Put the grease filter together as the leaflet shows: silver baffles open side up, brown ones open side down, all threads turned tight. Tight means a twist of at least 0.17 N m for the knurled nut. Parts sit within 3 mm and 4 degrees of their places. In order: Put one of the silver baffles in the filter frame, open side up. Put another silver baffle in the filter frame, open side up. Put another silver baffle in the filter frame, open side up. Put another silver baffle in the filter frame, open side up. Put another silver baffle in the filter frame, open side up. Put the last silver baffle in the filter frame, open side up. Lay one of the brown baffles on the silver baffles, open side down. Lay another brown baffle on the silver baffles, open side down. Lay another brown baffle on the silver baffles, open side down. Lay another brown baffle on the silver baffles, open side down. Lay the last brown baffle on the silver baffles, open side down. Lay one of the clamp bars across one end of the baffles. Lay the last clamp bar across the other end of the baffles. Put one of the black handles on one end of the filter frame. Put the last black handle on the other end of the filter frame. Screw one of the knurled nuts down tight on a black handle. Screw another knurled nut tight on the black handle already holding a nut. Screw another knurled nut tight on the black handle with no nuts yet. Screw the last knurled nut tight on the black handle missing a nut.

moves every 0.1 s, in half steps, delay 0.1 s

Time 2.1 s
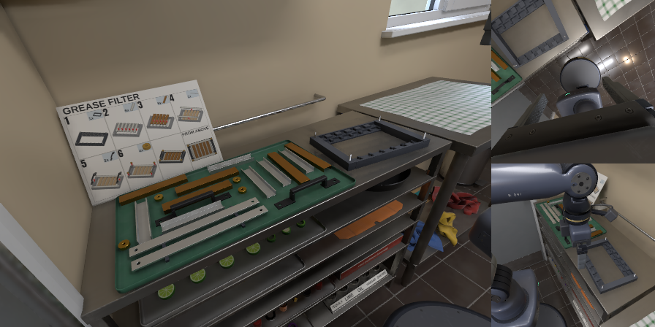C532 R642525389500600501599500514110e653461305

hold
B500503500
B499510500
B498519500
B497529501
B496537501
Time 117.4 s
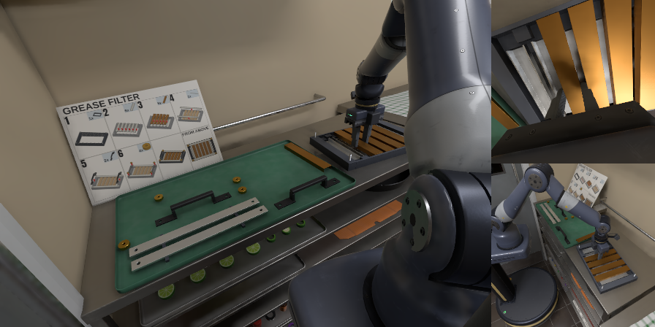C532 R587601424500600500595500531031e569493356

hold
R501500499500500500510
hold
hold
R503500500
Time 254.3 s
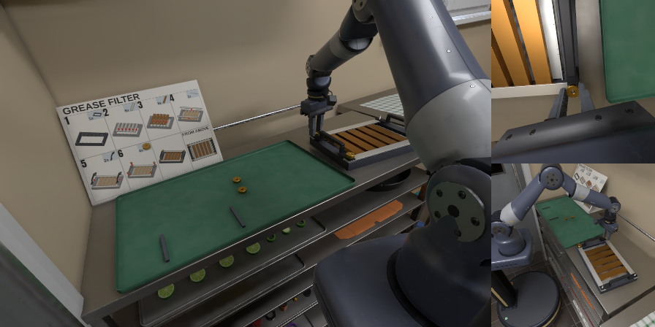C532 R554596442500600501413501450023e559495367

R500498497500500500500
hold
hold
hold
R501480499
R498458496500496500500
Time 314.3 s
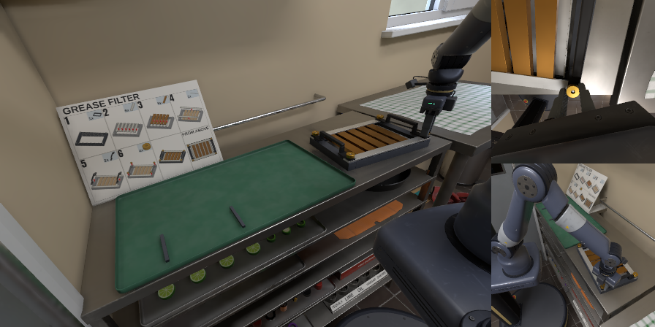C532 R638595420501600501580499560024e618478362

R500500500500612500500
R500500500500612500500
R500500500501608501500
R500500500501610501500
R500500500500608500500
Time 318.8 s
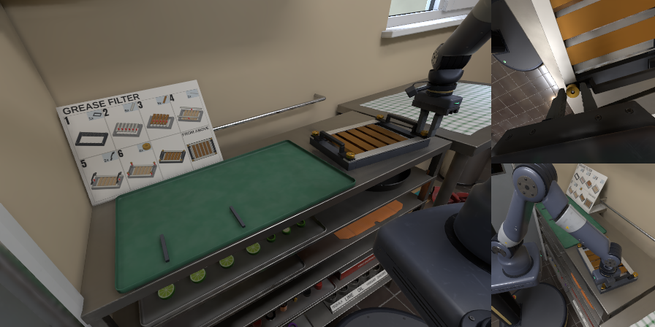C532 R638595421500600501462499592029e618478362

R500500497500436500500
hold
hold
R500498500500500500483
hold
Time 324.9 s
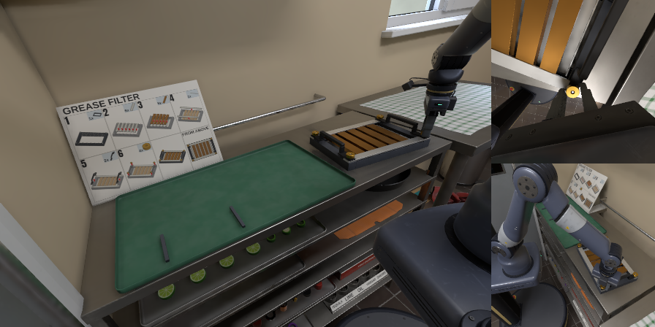C532 R638595421500600501543499590029e618478362

R500500497500392500500
R500498500500392500500
R500498500500390500500
R501500499500396500500
R500500497500438500500
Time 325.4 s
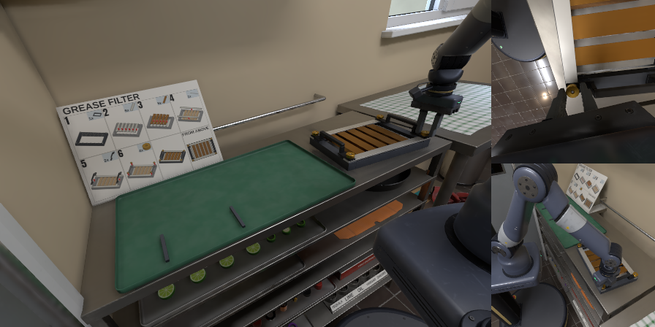C532 R638595421500600501444499583029e618478362

R499498499501480499500
hold
R501498499500500500483
R501500499
hold
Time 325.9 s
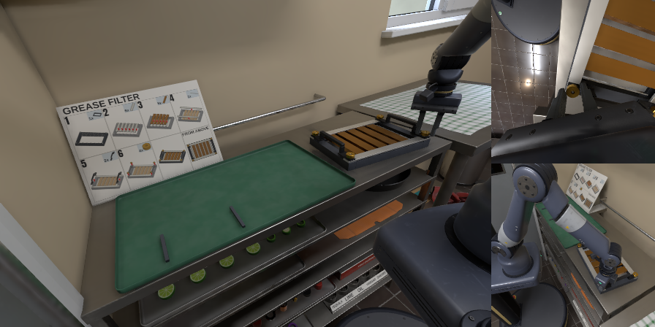C532 R638595420500600501423500564025e618478362

hold
hold
hold
R500500500500546500500
R500500500500594500500
R500500500500608500500
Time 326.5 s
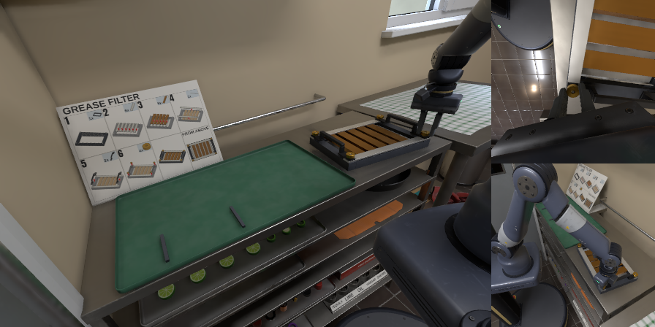C532 R638595420500600501441500581024e618478362

R500500500500610500500
R500500500500608500500
R500500500500608500500
R500500500500612500500
R500500500500608500500
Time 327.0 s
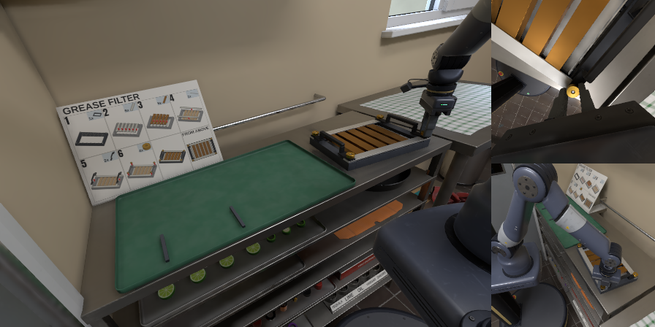C532 R638595420500600501541499591024e618478362

R500500500500608500500
R500500500500612500500
R500500500500608500500
R500500500500608500500
R500500500500610500500
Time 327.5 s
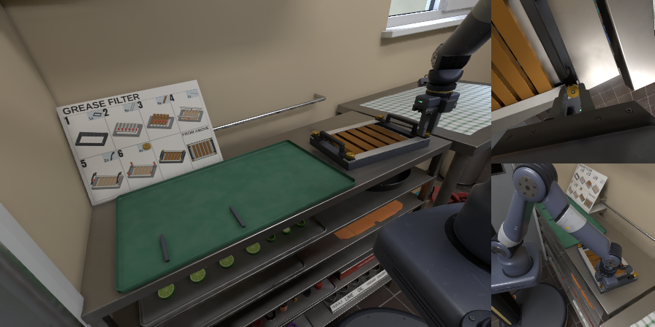C532 R638595420500600500599500512024e618478362

R500500500501612499500
R500500500501608499500
R500500500500608500500
R500500500500608500500
R500500500500610500500
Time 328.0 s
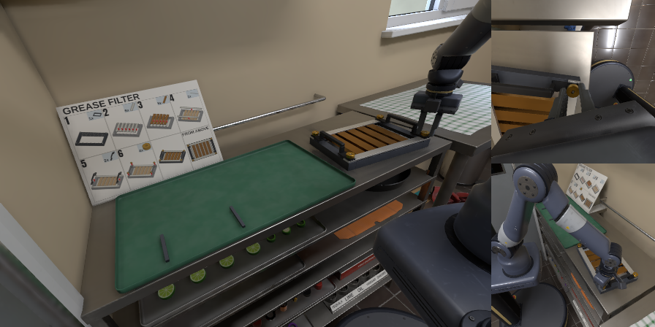C532 R638595420500600500560500420024e618478362

R500500500500610500500
R500500500500608500500
R500500500500610500500
R500500500500610500500
R500500500500610500500
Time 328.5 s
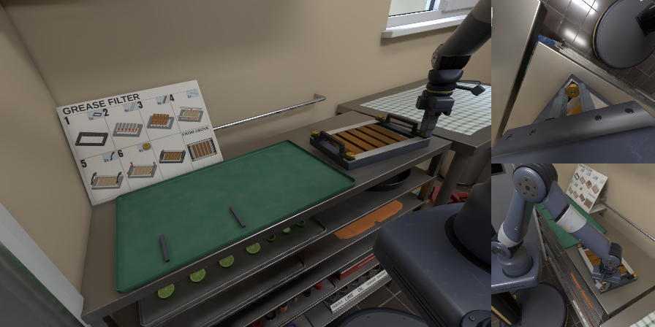C532 R638595420500600501460500408024e618478362

R500500500501602499510
R500500500501564499505
R500500497500524500500
hold
R501500499500492500500
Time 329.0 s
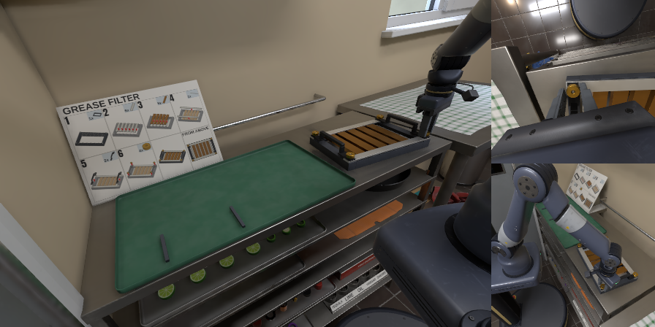C532 R638595420500600501415501447029e618478362

R500498500500452500500
R500498500500412500500
R499498499500394500500
R500500497500392500500
R500500497500390500500
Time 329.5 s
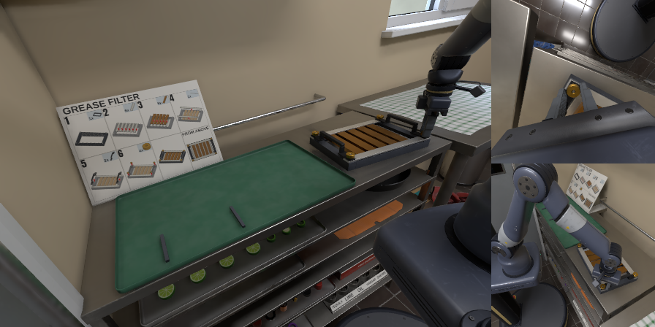C532 R638595421500600501466501406029e618478362

R501500499500392500500
R500498500500388500500
R500498500500392500500
R500498497500390500500
R500500497500390500500
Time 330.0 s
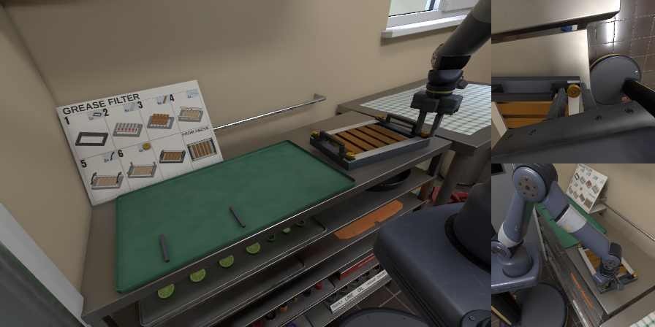C532 R638595421500600501564501423029e618478362

R500500500500390500500
R500500500500390500500
R500498497500394500500
R500498497500392500500
R500500500500392500500
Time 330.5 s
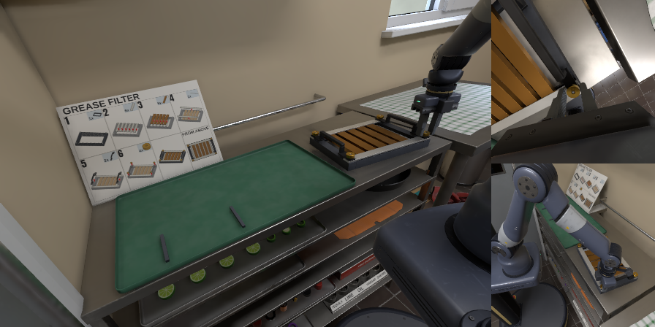C532 R638595420500600501598500518029e618478362

R500500500500392500500
R501498499501392499500
R501498499501390499500
R500500497500390500500
R499500499500390500500
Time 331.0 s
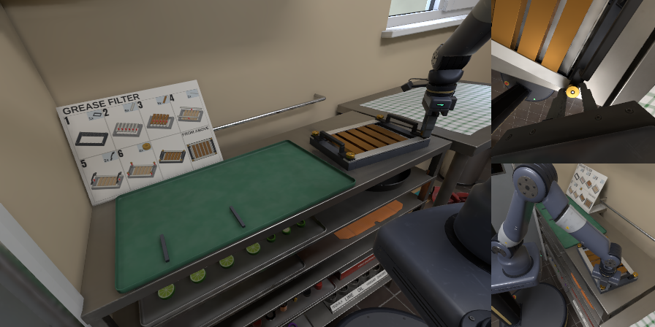C532 R638595420500600501534499594029e618478362

R500498500500392500500
R500498500500398500500
R500500497500436500500
hold
hold
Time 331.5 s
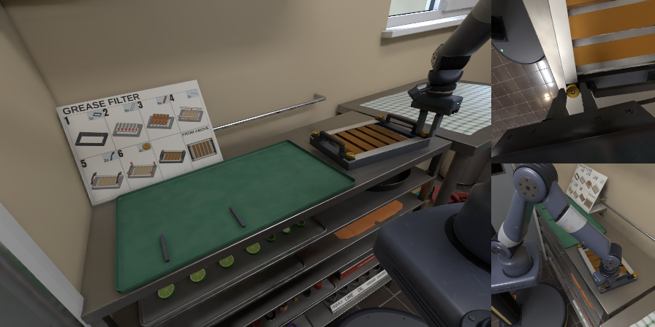C532 R638595420500600501456500590029e618478362

R500498500500500500484
hold
hold
hold
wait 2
R500500500501546499500
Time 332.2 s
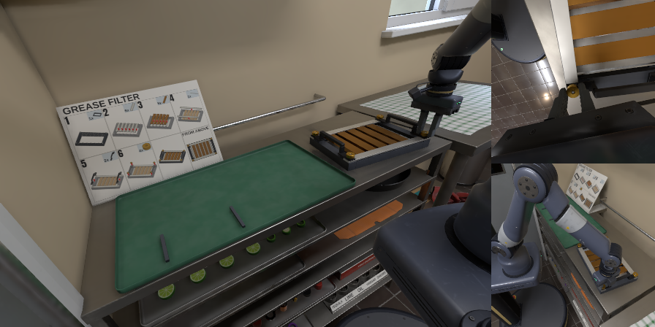C532 R638595420500600500455500590024e618478362

R500500500501594499500
R500500500500610500500
R500500500501606501500
R500500500501606501500
R500500500500608500500
